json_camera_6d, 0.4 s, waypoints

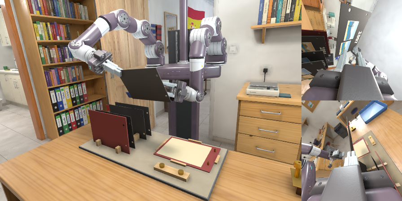R -125 -113 697, 84 49 -25, -54 66 -53, 1. L 44 -55 756, -82 -13 -56, 20 -98 -6, 30. Base. Camera 415, -6 -96 -29
{"right": {"position": [-0.125, -0.113, 0.697], "rotation": [0.092, -0.576, -0.813, -0.538, 0.658, -0.527], "gripper": 0.001}, "left": {"position": [0.044, -0.055, 0.756], "rotation": [0.535, 0.161, -0.829, 0.195, -0.979, -0.064], "gripper": 0.030}, "base": [0.000, 0.000, 0.000]}

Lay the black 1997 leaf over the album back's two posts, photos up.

{"right": {"position": [-0.114, -0.100, 0.667], "rotation": [-0.240, -0.256, -0.936, -0.351, 0.922, -0.162], "gripper": 0.000}, "left": {"position": [0.045, -0.055, 0.756], "rotation": [0.535, 0.161, -0.829, 0.196, -0.979, -0.063], "gripper": 0.030}, "base": [0.000, 0.000, 0.000]}
